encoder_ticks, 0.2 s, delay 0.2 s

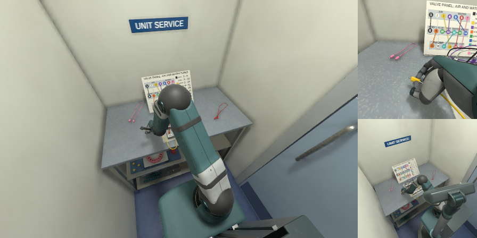R joints -17 38 120 -28 50, 602 199 43, 21 55 -81, 93 -36 0, 1, tips 18 34 106, 19 57 108, 7 44 65. Torso joints 639. Base. Head -19 47. Camera 16 148 740, 65 -22 -73, -32 -95 0
1859,2477,3418,1732,2620,1,18,34,106,19,57,108,7,44,65,639,0,0,2048,1835,2583

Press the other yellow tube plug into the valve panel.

1861,2282,3421,1925,2618,0,19,41,103,21,49,104,7,45,63,639,0,0,2048,1835,2583
